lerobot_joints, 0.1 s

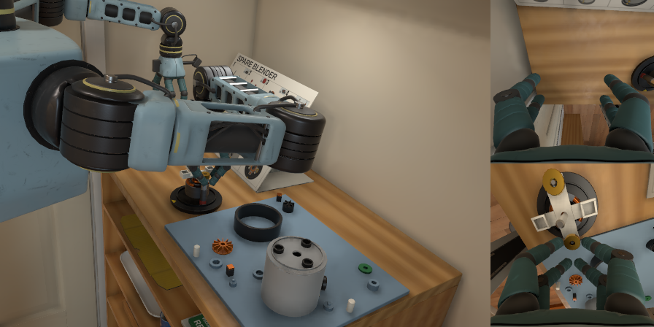R joints 80 28 -87 100 -99 90 -74, 447 -58 98, 0 0 -100, 83 -56 0, 25, tips 18 -20 131, 19 21 131, -19 11 131, -19 -8 131. L joints 105 34 -112 68 -73 82 -77, 584 234 160, 0 0 -100, -31 -95 1, 91, tips 18 53 131, 19 -54 131, -19 -53 131, -19 53 131. Torso joints 759. Base. Camera -208 -672 577, 71 55 -44, 65 -75 10
{"right_j1.pos": 80.4, "right_j2.pos": 27.7, "right_j3.pos": -87.3, "right_j4.pos": 99.7, "right_j5.pos": -98.7, "right_j6.pos": 89.8, "right_j7.pos": -74.1, "right_grip.pos": 22, "right_thumb_x.pos": 18.4, "right_thumb_y.pos": -19.9, "right_thumb_z.pos": 131.1, "right_index_x.pos": 18.6, "right_index_y.pos": 20.8, "right_index_z.pos": 131.1, "right_middle_x.pos": -18.6, "right_middle_y.pos": 10.6, "right_middle_z.pos": 130.7, "right_ring_x.pos": -18.6, "right_ring_y.pos": -7.9, "right_ring_z.pos": 131.0, "left_j1.pos": 104.6, "left_j2.pos": 33.5, "left_j3.pos": -112.3, "left_j4.pos": 67.8, "left_j5.pos": -73.1, "left_j6.pos": 81.7, "left_j7.pos": -77.3, "left_grip.pos": 81, "left_thumb_x.pos": 18.3, "left_thumb_y.pos": 53.3, "left_thumb_z.pos": 131.1, "left_index_x.pos": 18.6, "left_index_y.pos": -53.6, "left_index_z.pos": 131.4, "left_middle_x.pos": -18.6, "left_middle_y.pos": -53.0, "left_middle_z.pos": 131.2, "left_ring_x.pos": -18.6, "left_ring_y.pos": 53.2, "left_ring_z.pos": 131.2, "t1.pos": 758.8, "forward.pos": 0.0, "left.pos": 0.0, "turn_left.pos": 0.0}

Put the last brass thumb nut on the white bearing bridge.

{"right_j1.pos": 81.9, "right_j2.pos": 27.3, "right_j3.pos": -88.6, "right_j4.pos": 97.2, "right_j5.pos": -97.6, "right_j6.pos": 88.8, "right_j7.pos": -115.0, "right_grip.pos": 22, "right_thumb_x.pos": 18.4, "right_thumb_y.pos": -18.9, "right_thumb_z.pos": 131.1, "right_index_x.pos": 18.6, "right_index_y.pos": 19.8, "right_index_z.pos": 131.1, "right_middle_x.pos": -18.6, "right_middle_y.pos": 18.5, "right_middle_z.pos": 130.7, "right_ring_x.pos": -18.6, "right_ring_y.pos": -18.9, "right_ring_z.pos": 131.0, "left_j1.pos": 104.6, "left_j2.pos": 33.6, "left_j3.pos": -112.3, "left_j4.pos": 67.9, "left_j5.pos": -73.1, "left_j6.pos": 81.7, "left_j7.pos": -77.3, "left_grip.pos": 81, "left_thumb_x.pos": 18.3, "left_thumb_y.pos": 53.3, "left_thumb_z.pos": 131.1, "left_index_x.pos": 18.6, "left_index_y.pos": -53.6, "left_index_z.pos": 131.4, "left_middle_x.pos": -18.6, "left_middle_y.pos": -52.7, "left_middle_z.pos": 131.6, "left_ring_x.pos": -18.6, "left_ring_y.pos": 52.9, "left_ring_z.pos": 131.5, "t1.pos": 758.8, "forward.pos": 0.1, "left.pos": 0.0, "turn_left.pos": 0.0}
